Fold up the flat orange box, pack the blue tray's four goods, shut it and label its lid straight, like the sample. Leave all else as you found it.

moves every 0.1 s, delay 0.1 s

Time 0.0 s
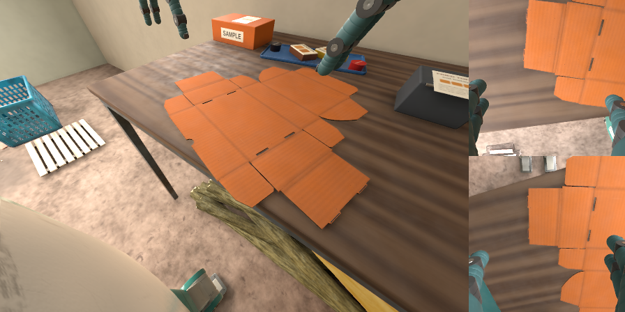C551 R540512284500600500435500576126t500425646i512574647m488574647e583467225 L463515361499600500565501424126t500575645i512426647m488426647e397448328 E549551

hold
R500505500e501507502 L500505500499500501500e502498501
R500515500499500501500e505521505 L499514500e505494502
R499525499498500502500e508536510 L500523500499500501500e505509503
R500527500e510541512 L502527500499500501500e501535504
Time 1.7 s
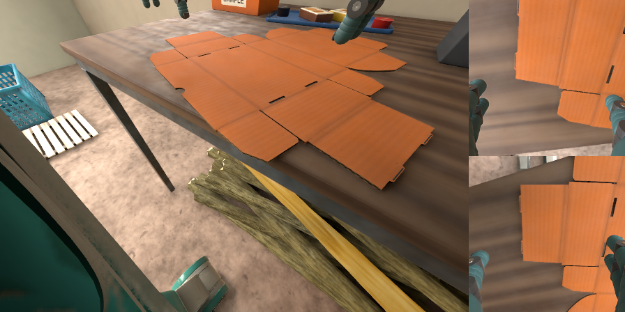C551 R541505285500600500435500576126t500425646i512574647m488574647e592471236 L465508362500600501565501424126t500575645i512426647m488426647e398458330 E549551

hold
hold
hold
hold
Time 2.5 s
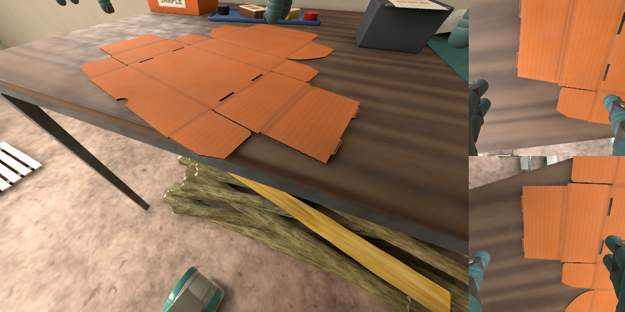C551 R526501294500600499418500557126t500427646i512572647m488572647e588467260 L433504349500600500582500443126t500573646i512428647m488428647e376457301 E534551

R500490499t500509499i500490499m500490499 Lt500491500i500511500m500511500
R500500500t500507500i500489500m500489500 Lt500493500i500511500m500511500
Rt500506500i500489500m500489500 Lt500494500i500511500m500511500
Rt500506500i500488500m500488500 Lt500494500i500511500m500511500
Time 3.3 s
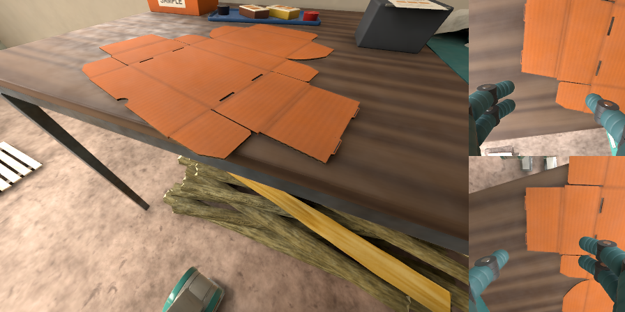C551 R526493294500600500418500557078t500448646i512543647m488543647e590457261 L433496349500600500582501443079t500552646i512456647m488456647e376453302 E534551

Rt500509500i500488500m500488500 Lt500491500i500512500m500512500 B495507499
Rt500509500i500495500m500495500 Lt500491500i500505500m500505500 B491512498
Rt500510500i500495500m500495500 Lt500491500i500505500m500505500 B487516497
Rt500512500 Lt500489500 B484521496
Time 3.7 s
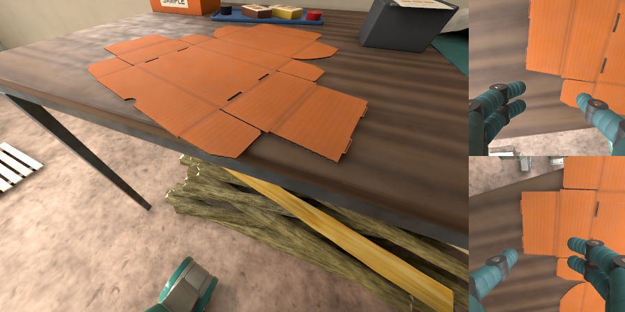C551 R526493294500600500418500557054t500460646i512531647m488531647e590457262 L433496349499600500582501443054t500540646i512469647m488469647e377453302 E534551

Rt500502499i500496499m500496499 Lt500498499i500504499m500504499 B482525495
Rt500510498i500491498m500491498 Lt500490498i500510498m500510498 B480528495
Rt500503499i500498499m500498499 Lt500497499i500502499m500502499 B477531494
Rt500511498i500495499m500495499 L499500500t500489498i500506499m500506499 B475533494
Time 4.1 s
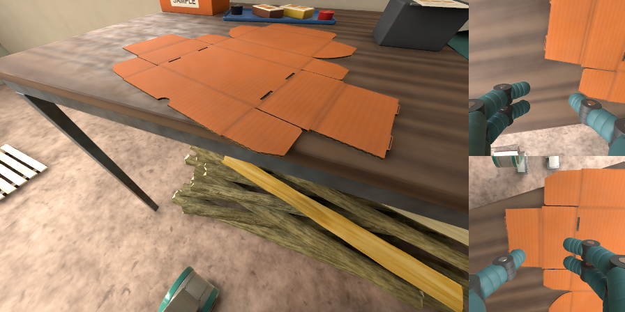C551 R526493294500600500418500557037t500470645i512524646m488524646e591457262 L433496349500600500582501443038t500531645i512476646m488476646e378453302 E534551

Rt500500501i500504501m500504501 Lt500499501i500496501m500496501 B474535493
R499500500 B473537493
B472537493
B472538493
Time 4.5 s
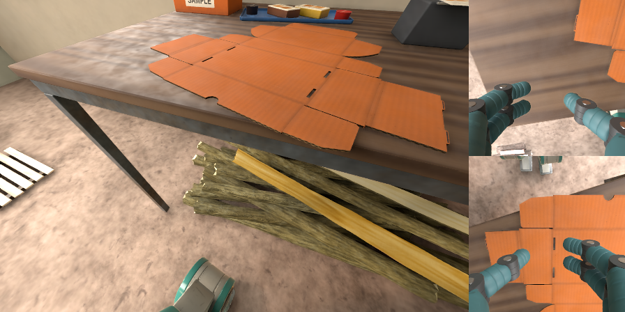C551 R526493294500600500418500557037t500472645i512526646m488526646e592457262 L433496349500600500582501443038t500528645i512474646m488474646e379454302 E534551

B473537493
B473536493
B474534493
B476532494
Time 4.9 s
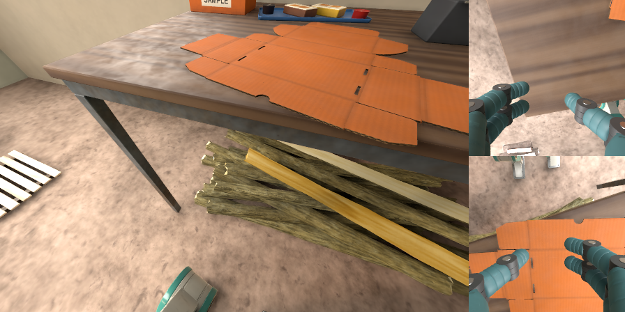C551 R526493294500600500418500557039t500471646i512527647m488527647e590457261 L433496349500600500582500443039t500529646i512473647m488473647e377454302 E534551

B479529494
B481526495
B483522496
B486518497
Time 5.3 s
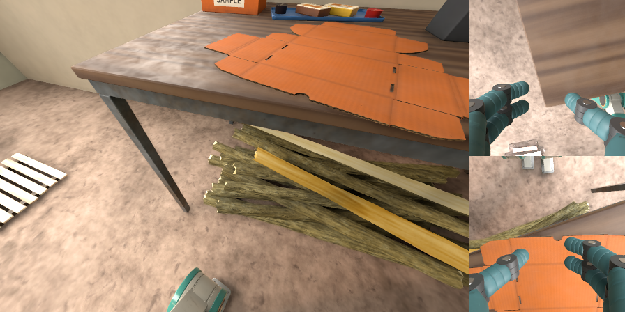C551 R526493294500600500418500557039t500471646i512527647m488527647e591457262 L433496349500600500582500443039t500529646i512473647m488473647e378454302 E534551

B490514497
B493510498
hold
hold
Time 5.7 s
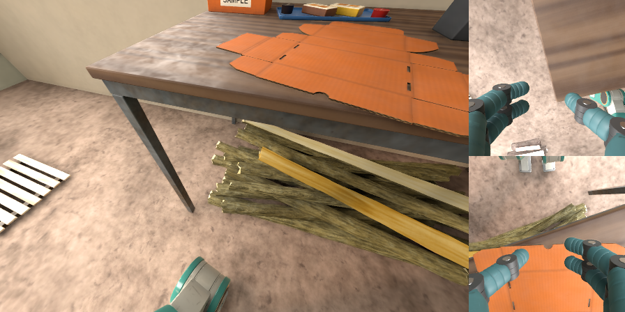C551 R526493294500600500418500557039t500471646i512527647m488527647e590457261 L433496349500600500582500443039t500529646i512473647m488473647e377454302 E534551

hold
hold
hold
hold
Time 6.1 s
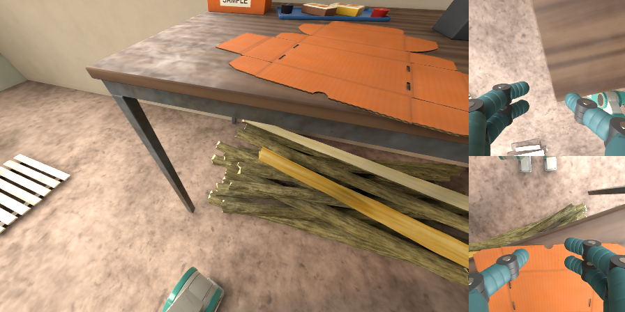C551 R526493294500600500418500557039t500471646i512527647m488527647e589457261 L433496349500600500582501443039t500529646i512473647m488473647e376454302 E534551

E494491
E478467
E456434
E434402
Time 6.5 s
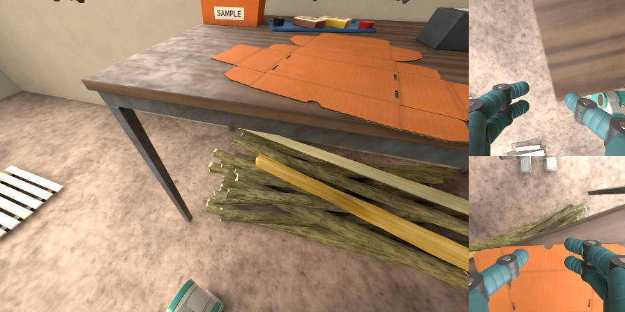C547 R523495294500600500415500553039t500471646i512527647m488527647e588458265 L427498344500600500585501447039t500529646i512473647m488473647e373455295 E532547

E418379
E412369
E416375
E430396
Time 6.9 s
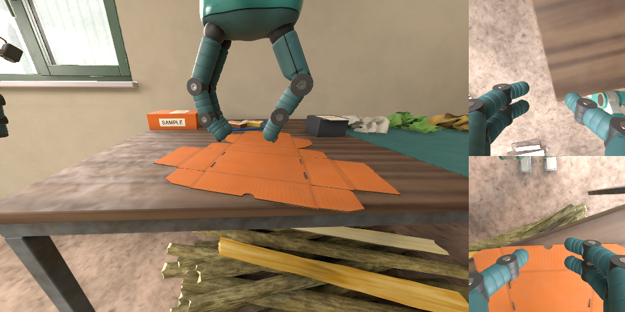C518 R500507292500600500402500521039t500471646i512527647m488527647e571470286 L393510307500600500598501479039t500529646i512473647m488473647e359467242 E512518

E453429
hold
hold
hold
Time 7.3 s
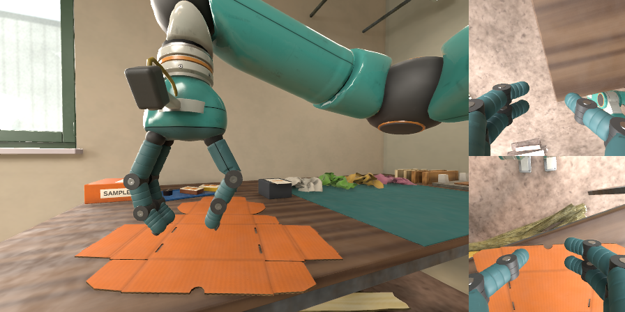C500 R486515291500600500400500501039t500471646i512527647m488527647e557478299 L378518283499600500600501499039t500529646i512473647m488473647e358475213 E500501

hold
hold
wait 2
R500504500e499506501 L500504500e500508502
R500513500499500500500e498519503 L500512500499500500500e500522504
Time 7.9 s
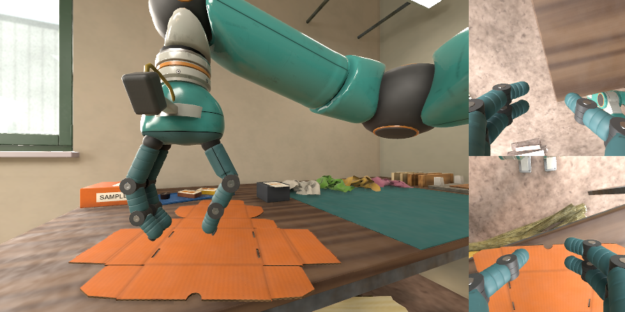C500 R486515291500600500400500500039t500471646i512527647m488527647e557478299 L378518283499600500600501500039t500529646i512473647m488473647e358475212 E500500

R500520500e496530504 L500520500e501534505
R500520500e496530505 L500520500e501537504
R500515500e496524504 L500516500e501532504
R500507500501500500500e497513503 L500508500501500500500e501521503
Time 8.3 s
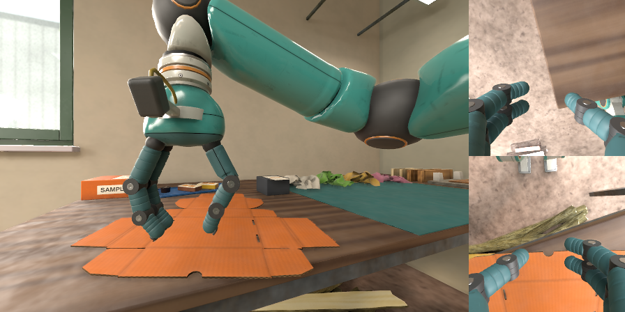C500 R486515292500600499400500500039t500471646i512527647m488527647e556481302 L378518284500600499600500500039t500529646i512473647m488473647e358479215 E500500

Re498504501 L500500501e500509501
R500499500 L500499500
hold
hold
